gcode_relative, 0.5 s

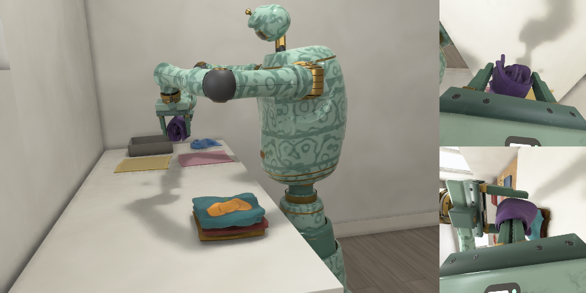R 466 19 1076, 22 92 -33, 27 -38 -89, 4. L 473 45 1055, -7 -30 -95, 97 -25 0, 74. Base. Camera 506 1372 1282, -13 -97 -22, -99 15 -6

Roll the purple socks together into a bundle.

T1 G91 G1 X0.0 Y0.0 Z0.0 A0.0 B0.0 C0.0 S4.8
T2 G91 G1 X1.8 Y0.8 Z-0.8 A0.0 B-0.2 C0.0 S66.8
